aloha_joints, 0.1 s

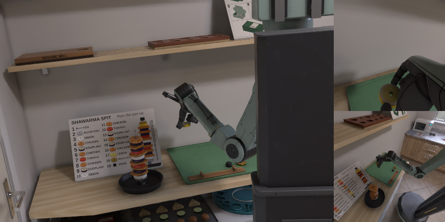R joints -46 22 105 -33 -95 71, 580 370 1071, 21 30 -93, 86 -50 3, 27, tips 23 25 129, 22 89 131, 8 54 77, -13 51 68. Torso joints 748. Base. Camera -1034 226 1617, 95 13 -28, 11 -99 -9
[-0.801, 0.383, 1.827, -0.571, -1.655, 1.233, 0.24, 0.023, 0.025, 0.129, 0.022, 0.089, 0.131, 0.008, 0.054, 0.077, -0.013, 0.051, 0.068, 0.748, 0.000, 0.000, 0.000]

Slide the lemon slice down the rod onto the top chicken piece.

[-0.871, 0.397, 1.892, -0.548, -1.712, 1.168, 0.11, 0.023, 0.029, 0.127, 0.023, 0.084, 0.130, 0.008, 0.053, 0.077, -0.013, 0.051, 0.068, 0.748, 0.000, 0.000, 0.000]
